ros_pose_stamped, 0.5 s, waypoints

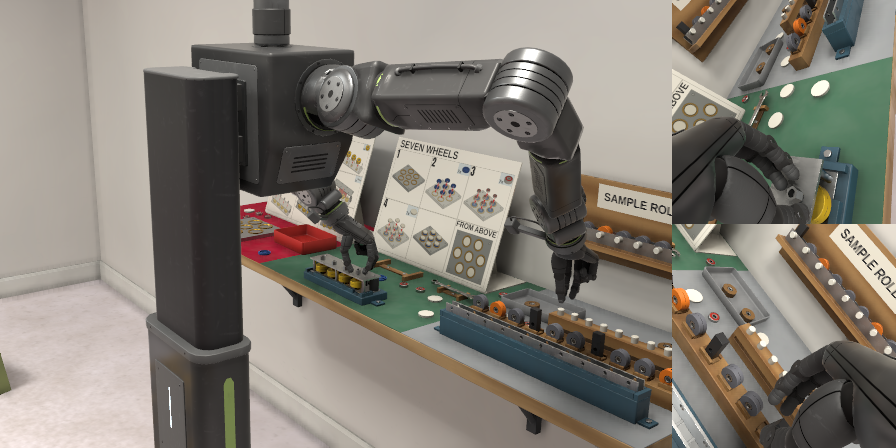R 401 -379 151, 0 0 -100, 96 29 0, 16, tips 12 25 104, 20 54 105, 5 54 106, -8 33 55, -18 33 50. L 346 129 69, 0 0 -100, -73 68 0, 19, tips 13 -23 104, 20 -55 105, 6 -55 105, -8 -34 55, -18 -33 50. Base. Camera -706 -1219 640, 57 78 -27, 81 -59 1
right_pose: {position: {x: 0.4008, y: -0.3794, z: 0.1513}, orientation: {x: 0.595, y: 0.803, z: -0.001, w: 0.001}}
right_gripper: {position: 0.0163}
right_thumb: {thumb_x: 0.0123, thumb_y: 0.0250, thumb_z: 0.1043}
right_index: {index_x: 0.0201, index_y: 0.0537, index_z: 0.1054}
right_middle: {middle_x: 0.0050, middle_y: 0.0541, middle_z: 0.1057}
right_ring: {ring_x: -0.0083, ring_y: 0.0335, ring_z: 0.0554}
right_little: {little_x: -0.0180, little_y: 0.0331, little_z: 0.0502}
left_pose: {position: {x: 0.3465, y: 0.1291, z: 0.0689}, orientation: {x: 0.401, y: -0.916, z: 0.000, w: 0.001}}
left_gripper: {position: 0.0187}
left_thumb: {thumb_x: 0.0127, thumb_y: -0.0235, thumb_z: 0.1042}
left_index: {index_x: 0.0201, index_y: -0.0545, index_z: 0.1051}
left_middle: {middle_x: 0.0055, middle_y: -0.0550, middle_z: 0.1054}
left_ring: {ring_x: -0.0080, ring_y: -0.0342, ring_z: 0.0553}
left_little: {little_x: -0.0182, little_y: -0.0327, little_z: 0.0497}
base: {forward: 0.0000, left: 0.0000, turn_left: 0.000}

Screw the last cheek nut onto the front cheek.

right_pose: {position: {x: 0.4010, y: -0.3794, z: 0.1512}, orientation: {x: 0.595, y: 0.804, z: -0.001, w: 0.001}}
right_gripper: {position: 0.0164}
right_thumb: {thumb_x: 0.0123, thumb_y: 0.0246, thumb_z: 0.1044}
right_index: {index_x: 0.0201, index_y: 0.0538, index_z: 0.1053}
right_middle: {middle_x: 0.0050, middle_y: 0.0542, middle_z: 0.1057}
right_ring: {ring_x: -0.0083, ring_y: 0.0334, ring_z: 0.0553}
right_little: {little_x: -0.0178, little_y: 0.0331, little_z: 0.0503}
left_pose: {position: {x: 0.3459, y: 0.1284, z: 0.0681}, orientation: {x: 0.371, y: -0.929, z: 0.000, w: 0.002}}
left_gripper: {position: 0.0068}
left_thumb: {thumb_x: 0.0128, thumb_y: -0.0291, thumb_z: 0.1042}
left_index: {index_x: 0.0202, index_y: -0.0478, index_z: 0.1052}
left_middle: {middle_x: 0.0055, middle_y: -0.0465, middle_z: 0.1055}
left_ring: {ring_x: -0.0080, ring_y: -0.0340, ring_z: 0.0545}
left_little: {little_x: -0.0181, little_y: -0.0326, little_z: 0.0496}
